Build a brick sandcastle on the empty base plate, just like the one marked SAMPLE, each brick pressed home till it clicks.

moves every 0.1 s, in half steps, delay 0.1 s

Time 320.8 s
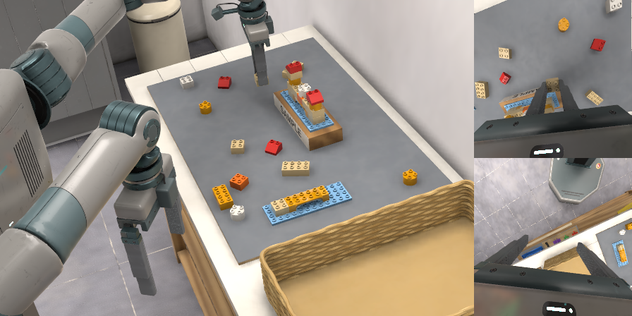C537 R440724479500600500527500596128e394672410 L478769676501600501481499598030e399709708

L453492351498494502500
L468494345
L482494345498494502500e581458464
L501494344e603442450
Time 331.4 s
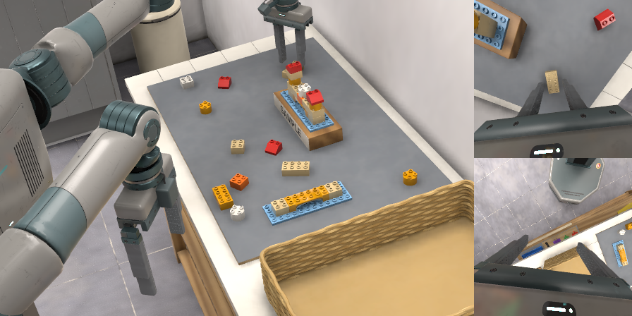C537 R441724479500600500527500596128e394672410 L501786723500600501419499559050e420706699

hold
L498504500
L498514498498500498500
L496524497
L496528497
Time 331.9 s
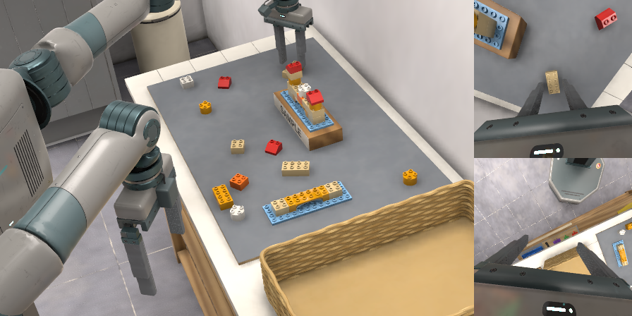C537 R441724479500600500527500596128e394672410 L502788723500600500419500559050e420706699

L496526499500500500500
L498520500
hold
L498504498
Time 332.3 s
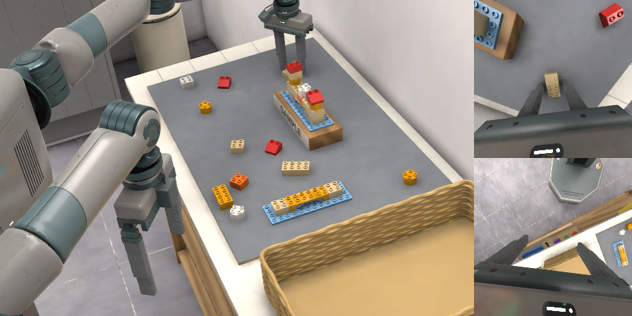C537 R441724479500600500527500596128e394672410 L501792723500600500419500559050e421707698

hold
L496498499500500500460
L498496500500500500460
L498496500500500500464
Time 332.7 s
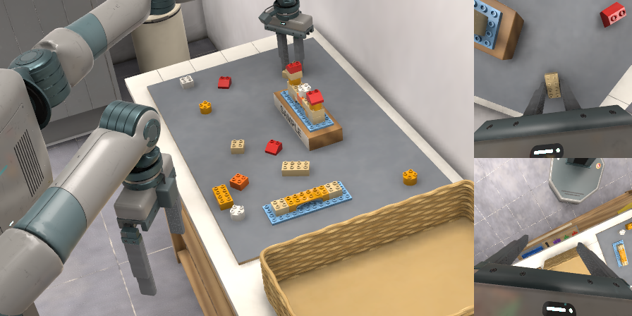C537 R440724479500600500527500596128e394672410 L501792723500600500419500559030e421707698

hold
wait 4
L497474495
L491448491500502500500
L473426467500506500500
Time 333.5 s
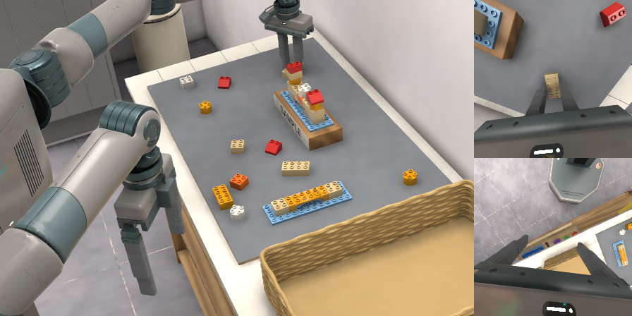C537 R441724479500600500527500596128e394672410 L502791723500600500419500559030e420707699

L453420442500512500500
L431430412500516500500
L420446392500516500500
L417464377498516500500
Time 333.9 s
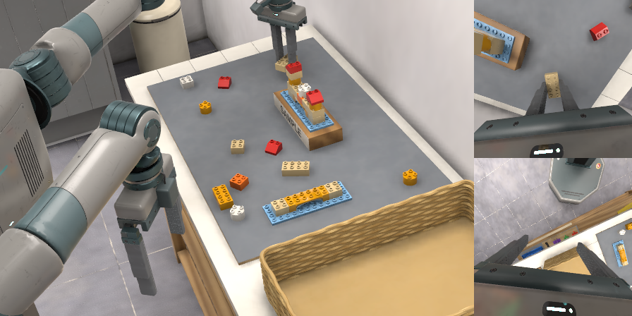C537 R440724479500600500527500596128e394672410 L495780714500600501423500564030e408707705

L420476370498518502500
L423486362498518502500
L428492359498518502500e466514509
L434496354498518502500e483510503
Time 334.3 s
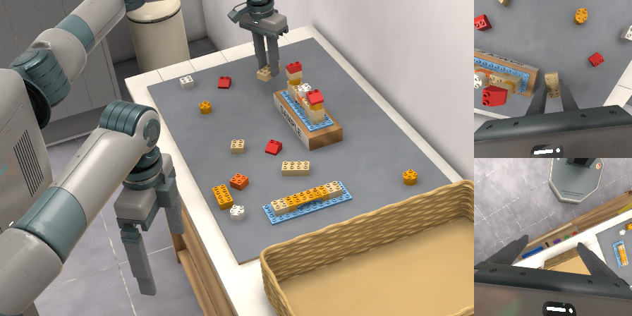C537 R440724479500600500527500596128e394672410 L483776694501600501429500570030e398709709

L441496353498518502500e498504500
L450496348498518502500e519494493
L456498345498518502500
L467498343498518502500
